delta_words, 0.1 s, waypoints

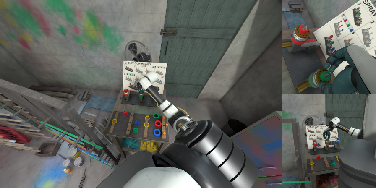R 0 565 595, 0 100 0, -49 0 87, 30, tips 15 24 124, 24 69 125, 6 69 125, -10 40 66, -21 39 59. Base. Head -40 45. Camera 1538, 0 71 70, 100 0 0

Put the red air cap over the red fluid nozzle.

R left 1 down 1 away 1 close 1t500499500m499500500l500500500 B500500500 E503500
